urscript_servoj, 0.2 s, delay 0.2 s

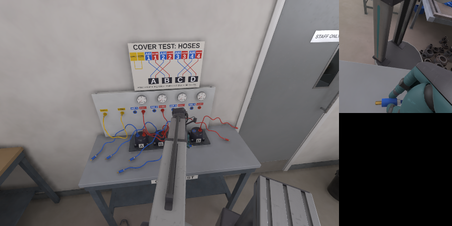R joints 71 88 149 -12 -107 -165, 175 -573 963, -23 -39 -89, -19 91 -36, 0, tips 14 39 122, 20 60 122, 7 33 70, -8 29 63, -17 28 69. Torso joints 699. Base. Head -64 35. Camera -9 90 1696, 35 -74 -58, -90 -43 0
servoj([1.2336, 1.5361, 0.149, -0.2163, -1.8633, -2.8883])
rq_move(255)
set_thumb([0.014, 0.039, 0.122])
set_index([0.020, 0.060, 0.122])
set_middle([0.007, 0.033, 0.070])
set_ring([-0.008, 0.029, 0.063])
set_little([-0.017, 0.028, 0.069])
set_torso([0.699])
set_base([0.000, 0.000, 0.0000])
set_head([-1.1230, 0.6149])

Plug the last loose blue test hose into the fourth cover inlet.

servoj([1.4190, 1.5972, 0.157, 0.0778, -1.7815, -2.8288])
rq_move(254)
set_thumb([0.020, 0.064, 0.110])
set_index([0.020, 0.036, 0.113])
set_ring([-0.009, 0.029, 0.063])
set_little([-0.015, 0.029, 0.069])
set_base([0.000, 0.000, -0.0001])
